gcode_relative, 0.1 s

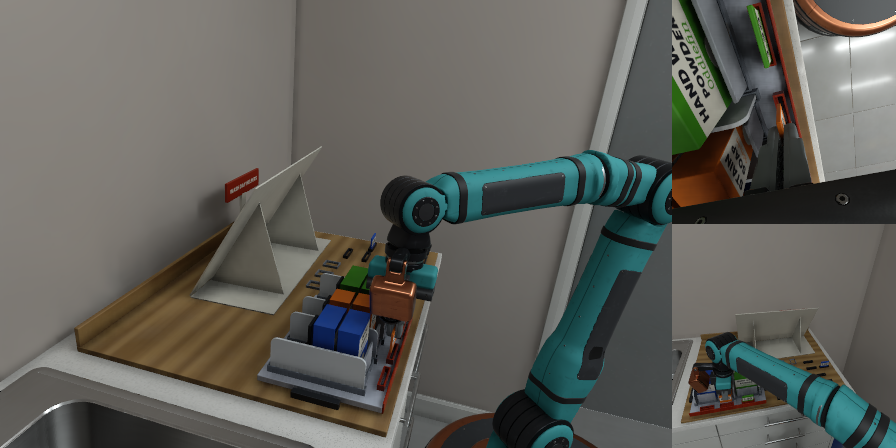R 436 166 83, 3 9 -100, -96 29 0, 3. Base. Camera 560 901 554, -1 -93 -36, -100 -1 6

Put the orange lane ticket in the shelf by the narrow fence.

G91 G1 X-0.1 Y-0.3 Z-2.0 A0.0 B0.0 C0.0 S0.0
